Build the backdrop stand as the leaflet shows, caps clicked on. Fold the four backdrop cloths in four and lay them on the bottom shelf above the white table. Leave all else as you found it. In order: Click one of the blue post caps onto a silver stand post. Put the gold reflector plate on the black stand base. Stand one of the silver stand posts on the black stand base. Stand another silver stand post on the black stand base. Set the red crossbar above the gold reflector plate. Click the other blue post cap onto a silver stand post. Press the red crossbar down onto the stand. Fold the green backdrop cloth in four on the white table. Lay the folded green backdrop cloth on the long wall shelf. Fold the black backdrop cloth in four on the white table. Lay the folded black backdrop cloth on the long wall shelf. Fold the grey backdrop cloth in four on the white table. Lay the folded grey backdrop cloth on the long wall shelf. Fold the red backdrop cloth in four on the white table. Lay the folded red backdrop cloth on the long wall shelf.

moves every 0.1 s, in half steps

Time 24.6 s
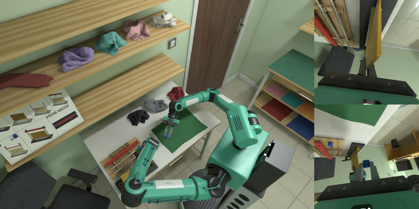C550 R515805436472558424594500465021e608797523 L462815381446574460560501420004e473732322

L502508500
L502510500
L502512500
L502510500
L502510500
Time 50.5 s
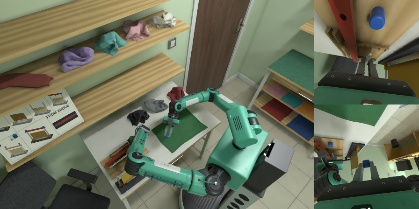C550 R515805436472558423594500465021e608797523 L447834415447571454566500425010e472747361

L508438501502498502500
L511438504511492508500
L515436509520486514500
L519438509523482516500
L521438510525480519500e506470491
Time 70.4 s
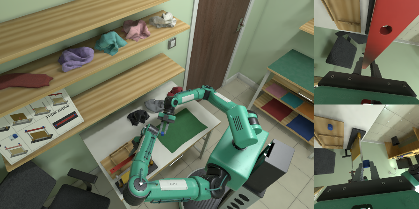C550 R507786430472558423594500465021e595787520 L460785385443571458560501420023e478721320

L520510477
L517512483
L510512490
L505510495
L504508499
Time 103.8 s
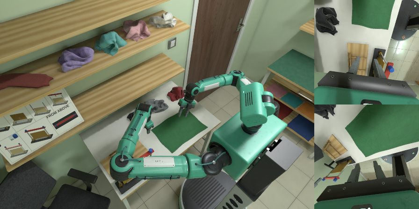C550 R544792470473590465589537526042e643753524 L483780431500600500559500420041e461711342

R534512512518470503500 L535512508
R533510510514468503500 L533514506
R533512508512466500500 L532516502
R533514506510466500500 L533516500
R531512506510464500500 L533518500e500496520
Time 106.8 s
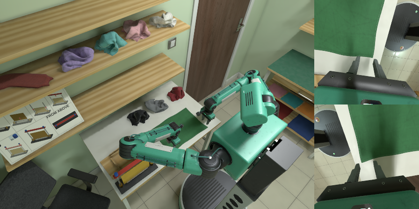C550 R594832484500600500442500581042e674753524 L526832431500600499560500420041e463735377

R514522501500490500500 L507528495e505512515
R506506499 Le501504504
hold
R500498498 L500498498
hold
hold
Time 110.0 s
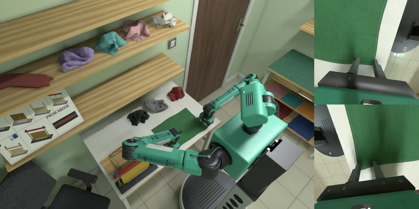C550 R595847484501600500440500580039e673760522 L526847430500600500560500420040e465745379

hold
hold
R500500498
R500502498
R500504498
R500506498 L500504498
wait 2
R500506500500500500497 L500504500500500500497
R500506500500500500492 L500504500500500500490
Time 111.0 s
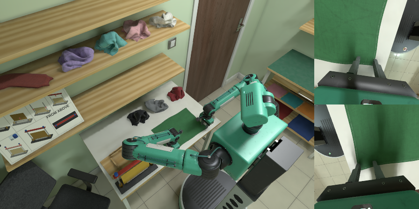C550 R595847484500600501440500580037e673761522 L526847430500600500560500420039e465744380

R498506502 L498504502
R497506504498500500493 L495504503500500502493
R497504504 L495504505
R497504506500500500493 L495504505500500500493
R497504506 L495504505
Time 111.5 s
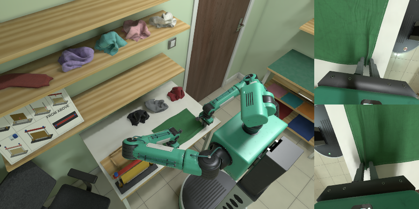C550 R594847485500600500440500580016e673761522 L526847431500600500560500420016e465744381

R497504506500500500494 L495504503500500500494
R497504506 L495504503
R497504506500500500496 L495504503500500502496
R497504504 L495504505
R497504504 L495504503500498500495
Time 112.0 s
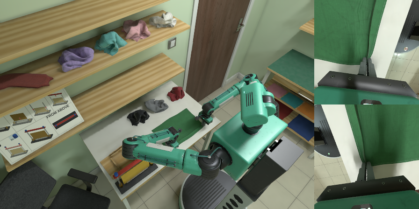C550 R593847486500600500440500580004e672760522 L525847432500600499560500420004e465743381

R497504504 L495504503
R497504504
hold
hold
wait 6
R497494504e493492503 L497496504
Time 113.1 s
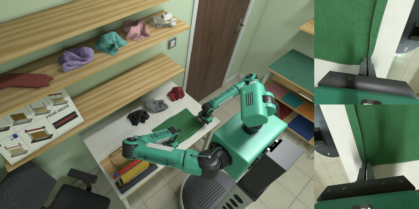C550 R592847487500600500440500580004e672760522 L524847433500600500560500420002e465743381

R495484507e493486505 L495484507
R492470511500500500495 L490468510
R490458510 L490458512
R487454514 L489454514
R487458516 L487456516
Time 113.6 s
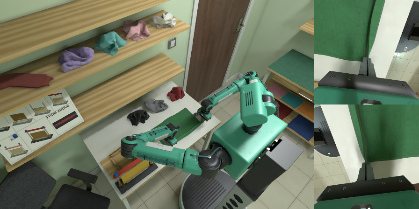C550 R590839490500600500440500580002e671756523 L522839436500600500560500420002e464738380

R482460523 L482460521
R479464527 L479464527
R474470530 L474468532
R472474533 L472472533e501480506
R469478535 L469478537e502482511
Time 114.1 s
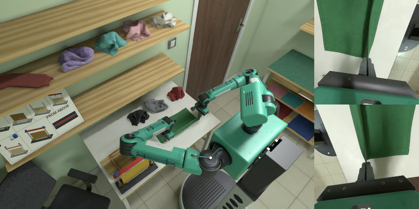C550 R584831498500600500440500580002e669751525 L515831444500600499560499420002e464732380

R469482537 L469482537502500500500e504484513
R471494537 L471492535
R471500535 L471498535
R472510533 L474512534
R472516531 L472516533
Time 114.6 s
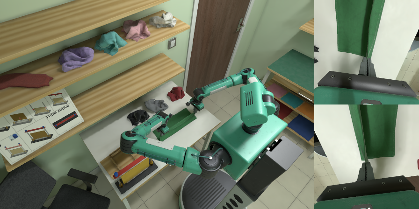C550 R576829506500600500440500580002e663750525 L508829452500600500560500420002e465731383

R474520532 L472518533
R474520530e469504501 L474518532
R479516527 L479516525
R485510518 L485510518502500502500
R492504509 L492504509
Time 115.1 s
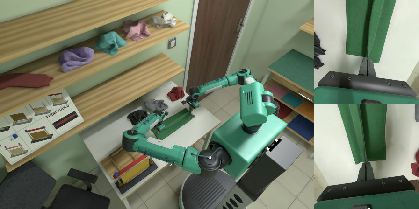C550 R569834515500600500440500580002e657752525 L501834461500600500560500420002e466734387

hold
hold
hold
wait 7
R500502502 L498502502
R497506504 L495506507
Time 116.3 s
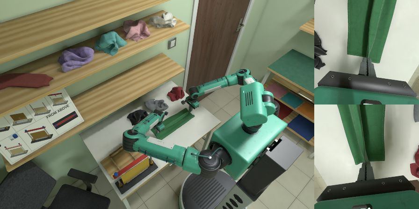C550 R569835516500600500440500580002e657752525 L501835461500600500560500420002e466735388

R495512507 L490512510
R492516511 L487516514
R492518511 L485516514e507510516
R492516511 L487514514e509510518
R494516509 L490514512e509510518
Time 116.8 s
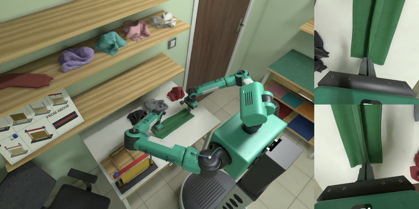C550 R567839519500600500440500580002e655754525 L497839466500600500560500420002e468737390

R497516508 L492516509
R497516504 L495518507
R497514506 L495514507
R497512504 L495510505
R500508502 L497506504
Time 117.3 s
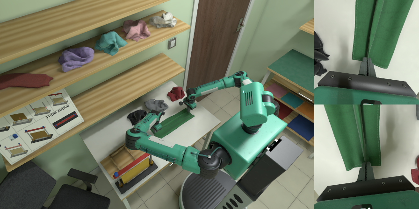C550 R566843520500600500440500580002e653756524 L496843467500600500560500420002e469740393

R500504500
hold
L500500498
hold
hold
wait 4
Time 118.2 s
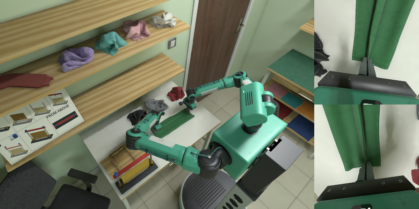C550 R565844520500600500440500580002e653757524 L495844468500600500560500420002e469740393

R502498498500500500540 L502498498500500500540
R502498498500500500540 L502498498500500500540
R500498498500500500540 L500498498500500500540
R500498498500500500521 L500498498500500500527
hold
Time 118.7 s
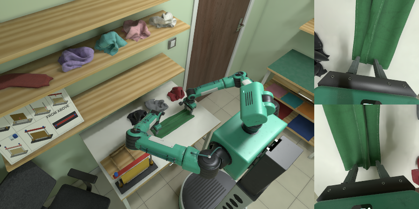C550 R565844520500600500440500580055e653757524 L495844468500600500560500420042e469740393

hold
hold
hold
R500496498 L500496498
R500486498 L500486498
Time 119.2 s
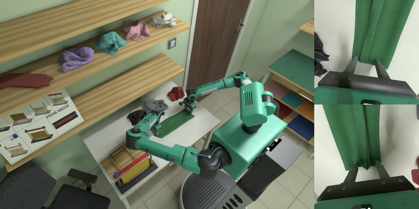C550 R565844520500600500440500580055e653757524 L495844468500600500560500420054e469740393

R500474498 L502474498
R502458500 L502458498
R502446498 L500446498
R500440498 L500440498
R500440498e501470508 L500440498e497466493
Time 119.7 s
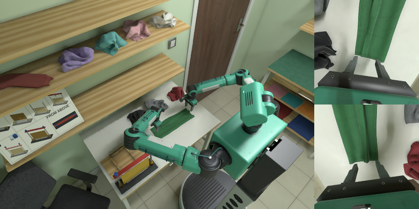C550 R565832520500600500440500580055e655752525 L495832468500600500560500420054e468735390

R500448500 L502450498
R502462500 L502462498
R502480498 L502478498
R500492498
hold
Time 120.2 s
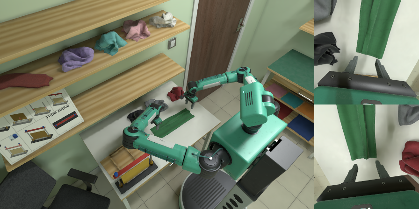C550 R566825520500600500440500580055e656748526 L495825468500600500560500420054e467730389

hold
hold
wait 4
R506510487500500500496 L508510487500500500496
R513524474500500500488 L517524473500500500488
R519540461 L526542458
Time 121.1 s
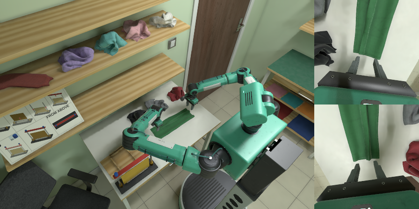C550 R567829517500600500440500580043e656749526 L498829465500600500560500420042e467731388

R523548453500500500493 L534550449500500500493
R523552451 L536554450e499524494
R520550459 L530550457
R516542470 L520542471
R509534481 L511536482
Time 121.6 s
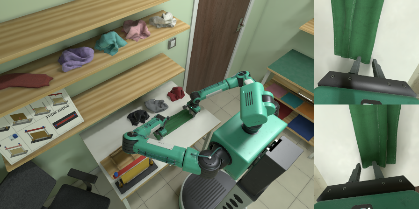C550 R572842508500600500440500580036e658756524 L505842454500600500560500420035e466737386

R506524491 L506524491
R503516494 L505516495
R503508496 L501506496
L500502498
hold
hold
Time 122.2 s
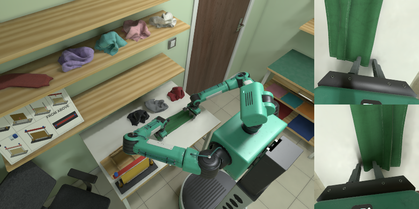C550 R572845507500600500440500580036e658758524 L505845454500600500560500420035e466740386

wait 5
R500502498 L500502498
R500506498 L500504498
R502508498 L502508498
R502506500 L502508498
hold
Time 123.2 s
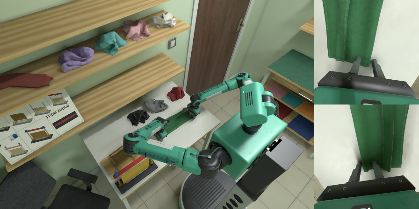C550 R572846507500600500440500580036e658759523 L505847454500600500560500420035e467741386

hold
hold
R500502498500500500494 L500498500500500500494
hold
hold
R502502498 L502498498
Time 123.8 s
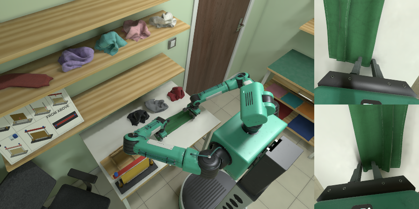C550 R572846507500600500440500580030e658759523 L505847454500600500560500420029e467741386

R502502498500500500494 L502498498500500500494
hold
hold
hold
R502502498500500500494 L500500498500500500494
hold
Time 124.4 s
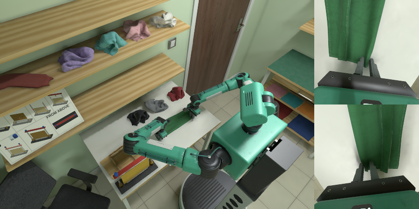C550 R572846507500600500440500580019e658759523 L505847454500600500560500420017e467741386

hold
R502502498498500500497
hold
hold
hold
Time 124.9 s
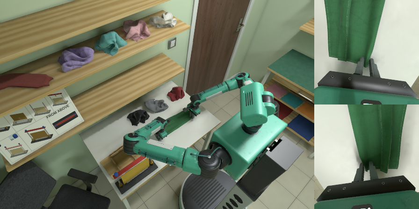C550 R572846507500600500440500580016e658759523 L505847454500600500560500420017e467741386

R502502498500500498496 L500498498500500500494
hold
hold
hold
R502502498500500500496 L502498500500500500496
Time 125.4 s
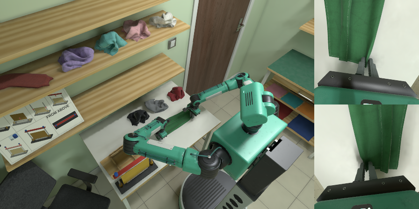C550 R572846507500600500440500580009e657759523 L505847454500600500560500420007e467741386

hold
L500502498
L500502498
hold
hold
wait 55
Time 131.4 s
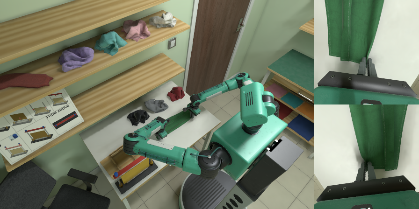C550 R572846507500600500440500580008e657759523 L505846454500600500560500420006e467741386

R502496502e495490503 L500494502
R499486504e497488504 L497484504
R499474508500500500495e499486504 L496472509500500500495
R497464508 L496464511
R496456509 L496458513
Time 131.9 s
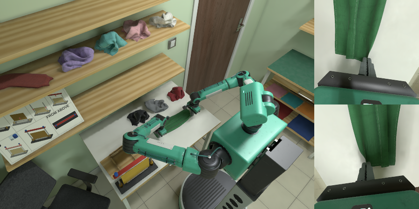C550 R571841509500600500440500580003e658756524 L504841456500600500560499420002e466738386

R496456509 L496456513
R497456514 L496456513e499474504
R499454516 L497452518e502472511
R501450518 L499450518
R501446518 L500446520
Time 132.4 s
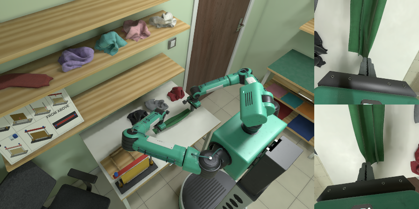C550 R571829513500600500440500580003e659750526 L503829461500600499560499420002e466731387

R501444518 L500444522
R500444520 L500444522
R502444521e503470505 L502444523
R502446521e503470505 L502446521
R500446520e501472504 L502446523
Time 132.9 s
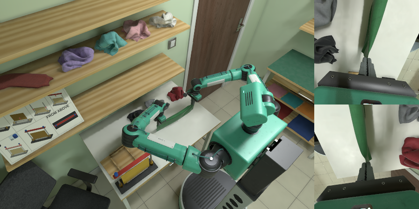C550 R571814518500600500440500580003e662743527 L503815467500600499560499420002e467725389

R500448520 L500446520
R501454516 L499454516
R502466511 L500466512e506482511
R501482504 L501482506
hold
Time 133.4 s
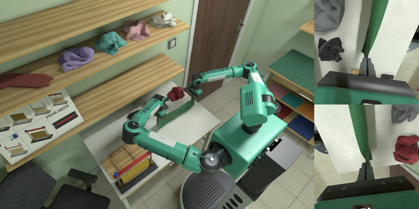C550 R571806522500600500440500580003e663738528 L503806471500600499560499420002e468719391

hold
hold
hold
hold
L501498496
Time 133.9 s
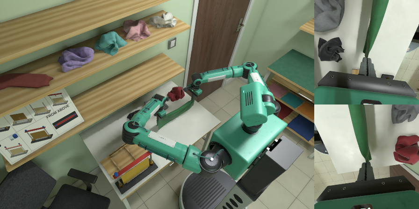C550 R571806522500600500440500580003e663738528 L503806471500600499560499420002e468720391

hold
R503498496
hold
hold
hold
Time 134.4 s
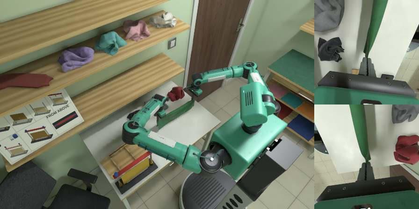C550 R571806522500600500440500580003e663738528 L503806470500600499560499420002e468720390

hold
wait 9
R503504505 L503506505
R506512513 L508514512
R510522522 L513524521
R513526527 L513530527502500500500
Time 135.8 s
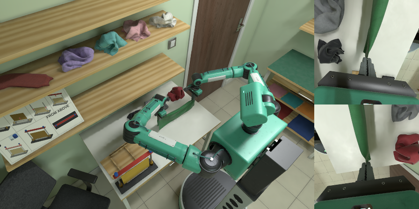C550 R572809524500600500440501580003e664739527 L504809473500600499560499420002e469722393

R516528523 L516532525
R518528515504500503500 L515530517504500503500
R519524497507500505500 L519528497505500505500
R522522480509500506500 L520524479509500506500
R524520468509500506500 L522522467511500506500e494502489
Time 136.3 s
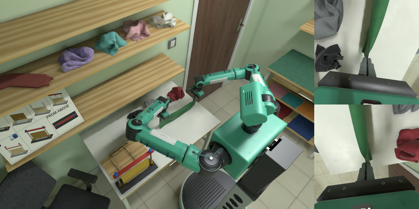C550 R576815527498600502440497580003e669742527 L508817476498600502560503420002e471726397

R523520465511500508500 L523522464511500506500
R522522467511500508500 L523524465509500508500
R522526467511500508500 L522526467509500508500
R520528471511500508500 L520528469511500508500
R520530471511500508500 L520532471513500508500
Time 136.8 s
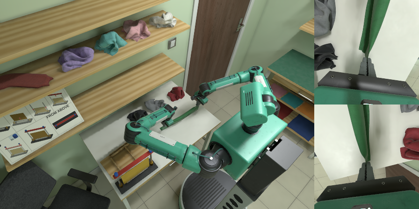C550 R583823519491599513440484579003e677746525 L514824467491599512559516421002e469728394

R520530471511500508500 L520532471513500508500
R520532471511500508500 L520532471511500508500
R517530473513500508500e511514494 L517532473511502508500
R517532473513500508500 L517532475513502508500
R516530477511500508500 L514530476511500508500
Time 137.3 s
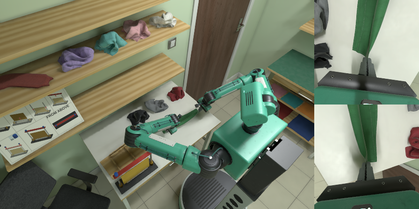C550 R587831512483596523442472576003e681750523 L519832461484596523557528423002e469734393

R516530479511500508500 L514530476511500508500
R512526480511500508500 L514528480511500508500e504526503
R511526482511500506500 L511528482511500508500
R511526484509500506500 L511528484509500508500
R511526484509500508500 L511526484509500506500
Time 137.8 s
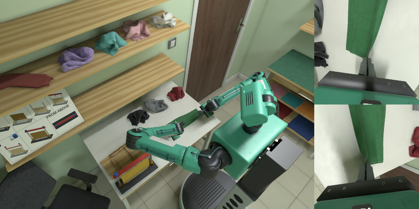C550 R591839507477592531444461573003e684756520 L522840456477592531555539426002e470742393

R509520485507500505500 L509522485509500506500
R506514489507500505500 L506516489
R503506494 L503508494504502503500
hold
hold
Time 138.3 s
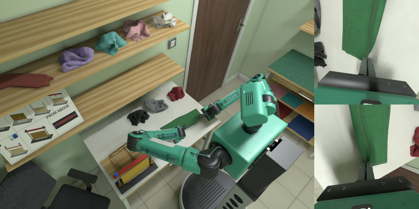C550 R592843505474590535446456572003e686759519 L524844454474590536554544428002e470747393

L500498498
hold
hold
hold
R500498500
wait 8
R498498498500500500513 L500498498500500500514
hold
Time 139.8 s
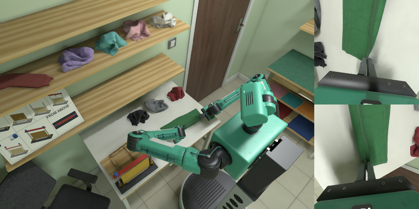C550 R592843506474590535446456572007e686759519 L524844454474590536554544428004e470747393

R500498498
hold
R503498494 L503498494
R506498489 L506498487
R514496480 L512496478
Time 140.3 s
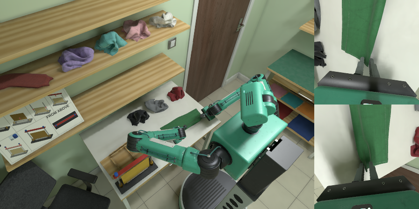C550 R593843504474590535446456572016e686759519 L524844453474590536554544428016e470747392

R520494471 L520496471
R522484467498500498500 L522488469498500498500e500494502
R519472473493500495500 L519472475493498495500e494476501
R511456484486500489500 L511454484485498491500
R501442492481500484500e491458517 L505442495478500486500
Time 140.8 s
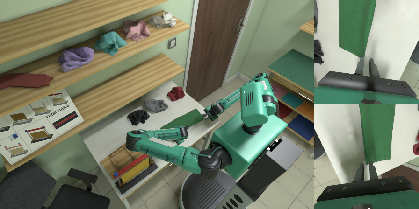C550 R597836498479593529444464574016e689757519 L529837447478593529556536425016e469743392

R493442493480506486503e480460519 L505442507479506484503
R485458491483516493500 L507456519484516487500
R478476488488526500506 L509474530487526492500
R474486487493532503500 L510486536491532494500
R472494485495534505509 L511494541493534495506
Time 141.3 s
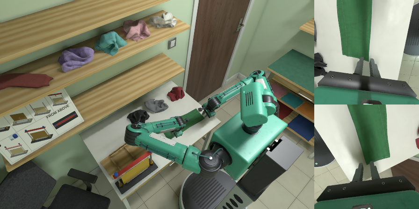C550 R592828496486597521459475588025e682753522 L531829454492598519542521412025e469731394

R470498484495534505500 L511500543493534495500
R470500484495534505504 L513500543493536495503
R471500482495534505500 L513500541493536495500
R471500482495534505503 L513498541493536495503e520488536
R471500482493534505500 L511498541493536495500
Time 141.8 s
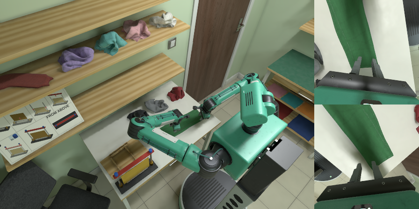C550 R584828492488597520489479597032e673759522 L534829466502599513512513402031e474728402

R470500484493534505503 L511498541495536495503
R470498484495534505500 L511500541495534495500
R471498482495534505503 L513500541492534497503
R469500482495534505500e464518497 L513500541492536497500
R470500484495534505503 L511500539493536495503
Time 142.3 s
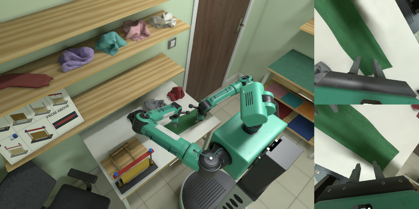C550 R576829488489598518521484597041e665764521 L537830477510599505480507402040e479729411

R470500484495534505500 L511500539493536495500
R471500482495534505503 L511498539493536495503e528518534
R471500482495534505500 L511498541495536495500e532516536
R468498484495534505504 L509498540492536497504
R469498482495534505500 L511498541492536497500
